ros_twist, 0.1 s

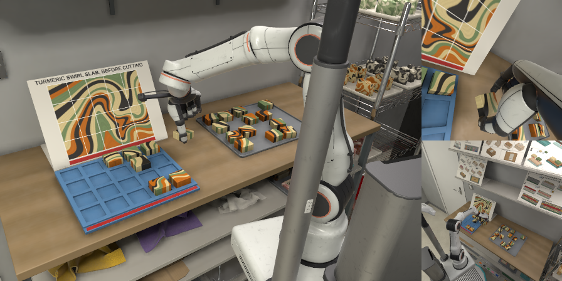R 559 227 94, -3 -17 -98, 98 -21 1, 44, tips 21 22 177, 21 110 178, 9 63 94, -15 59 84, -31 58 76. Base. Camera -507 507 724, 80 -29 -52, -32 -95 4

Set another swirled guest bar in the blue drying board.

twist: {linear: {x: -0.083, y: 0.201, z: -0.013}, angular: {x: -0.04, y: -0.03, z: -0.59}}
gripper: {position: 0.029}
thumb: {thumb_x: 0.000, thumb_y: 0.000, thumb_z: 0.000}
index: {index_x: 0.000, index_y: 0.000, index_z: 0.000}
middle: {middle_x: 0.000, middle_y: 0.000, middle_z: 0.000}
ring: {ring_x: 0.000, ring_y: 0.000, ring_z: 0.000}
little: {little_x: 0.000, little_y: 0.000, little_z: 0.000}
cmd_vel: {linear: {x: 0.000, y: 0.000}, angular: {z: 0.00}}
